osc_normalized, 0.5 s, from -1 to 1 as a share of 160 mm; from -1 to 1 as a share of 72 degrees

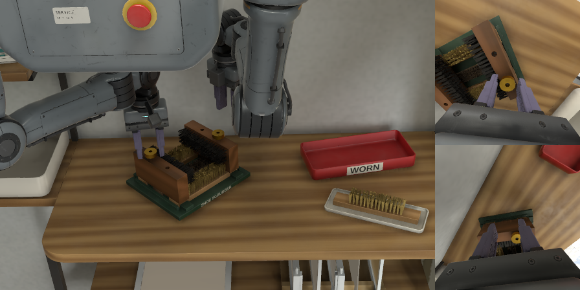R 438 -132 155, 0 0 -100, -67 -74 0, 43. L 309 45 119, -1 0 -100, -22 98 0, 39. Base. Camera -925 -237 985, 82 8 -57, 7 -100 -5

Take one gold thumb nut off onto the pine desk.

[0.000, 0.000, 0.000, 0.000, 0.000, 0.000, 0.09, -0.001, 0.002, -0.003, -0.008, -0.001, -0.812, 0.17, 0.000, 0.000, 0.000]
